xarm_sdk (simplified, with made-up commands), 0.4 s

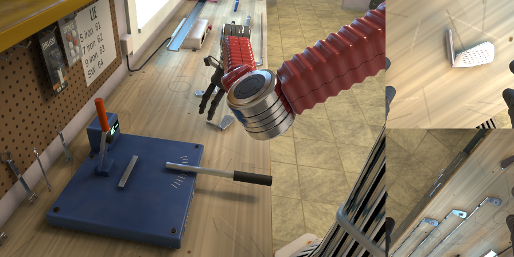R 471 16 479, 0 0 -100, 0 100 0, 126, tips 18 -74 147, 18 74 147, -18 74 147, -18 -74 147. L 471 346 117, 18 -3 -98, 25 -97 7, 126, tips 18 71 147, 18 -71 147, -18 -71 147, -18 71 147. Camera -189 850 639, 68 -41 -60, -50 -86 2
right.set_servo_cartesian([471.4, 15.7, 478.9, -180.0, 0.0, 180.0])
right.set_gripper_position(850)
right.move_thumb(18.4, -73.8, 146.7)
right.move_index(18.4, 73.6, 146.7)
right.move_middle(-18.4, 73.6, 146.7)
right.move_ring(-18.4, -73.6, 146.7)
left.set_servo_cartesian([470.8, 345.7, 116.9, 175.8, -9.6, 15.1])
left.set_gripper_position(849)
left.move_thumb(18.4, 71.0, 146.7)
left.move_index(18.4, -70.9, 146.8)
left.move_middle(-18.4, -70.9, 146.8)
left.move_ring(-18.4, 70.9, 146.8)

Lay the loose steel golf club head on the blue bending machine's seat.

right.set_servo_cartesian([471.6, 15.4, 478.8, -180.0, -0.1, 180.0])
left.set_servo_cartesian([494.6, 309.2, 51.2, 179.8, -0.4, 22.3])
left.set_gripper_position(814)
left.move_thumb(18.4, 69.3, 146.9)
left.move_index(18.4, -67.0, 147.1)
left.move_middle(-18.4, -67.0, 147.1)
left.move_ring(-18.4, 67.1, 147.1)
